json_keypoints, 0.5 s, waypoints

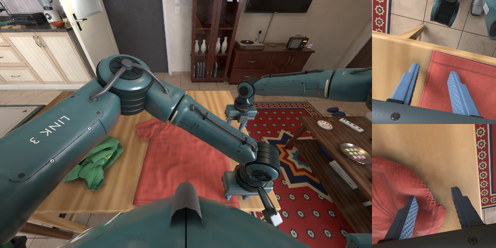R 539 -221 823, 1 0 -100, 0 -100 0, 50. L 254 -157 820, 0 -1 -100, 0 100 -1, 42. Base. Head 0 45. Camera 111 0 1280, 71 0 -71, 0 -100 0
{"right": {"points": [537.9, -220.6, 943.3, 538.7, -185.8, 823.3, 538.9, -255.5, 823.3]}, "left": {"points": [254.2, -155.3, 940.2, 253.9, -125.4, 819.9, 254.0, -187.6, 820.5]}, "base": [0.0, 0.0, 0.000], "head": [0.000, 0.787]}

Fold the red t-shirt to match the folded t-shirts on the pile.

{"right": {"points": [537.7, -220.6, 935.4, 538.5, -185.8, 815.4, 538.7, -255.5, 815.4]}, "left": {"points": [254.0, -155.3, 934.3, 253.7, -125.4, 814.0, 253.8, -187.5, 814.6]}, "base": [-0.1, 0.0, 0.000]}
